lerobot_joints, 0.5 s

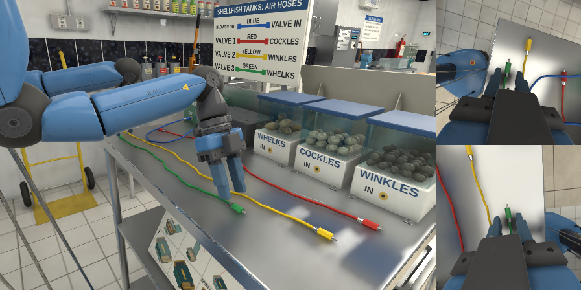R joints 5 -2 103 -24 -97 77, 428 -335 43, 3 -41 -91, -100 -7 0, 34. L joints -21 -4 105 -24 -109 109, 390 188 42, 0 41 -91, 100 7 3, 34. Torso joints 802. Base. Camera 101 -689 324, 59 73 -35, 79 -62 3
{"right_j1.pos": 4.8, "right_j2.pos": -2.0, "right_j3.pos": 103.1, "right_j4.pos": -23.8, "right_j5.pos": -96.7, "right_j6.pos": 77.4, "right_grip.pos": 36, "left_j1.pos": -21.2, "left_j2.pos": -3.8, "left_j3.pos": 104.8, "left_j4.pos": -24.1, "left_j5.pos": -108.6, "left_j6.pos": 109.4, "left_grip.pos": 36, "t1.pos": 801.6, "forward.pos": 0.0, "left.pos": 0.0, "turn_left.pos": 0.0}

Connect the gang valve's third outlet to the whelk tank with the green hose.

{"right_j1.pos": 6.7, "right_j2.pos": -1.8, "right_j3.pos": 98.4, "right_j4.pos": -23.5, "right_j5.pos": -91.7, "right_j6.pos": 77.5, "right_grip.pos": 36, "left_j1.pos": -19.0, "left_j2.pos": -3.7, "left_j3.pos": 100.2, "left_j4.pos": -23.4, "left_j5.pos": -105.3, "left_j6.pos": 108.6, "left_grip.pos": 36, "t1.pos": 801.6, "forward.pos": -0.2, "left.pos": 0.0, "turn_left.pos": 0.0}
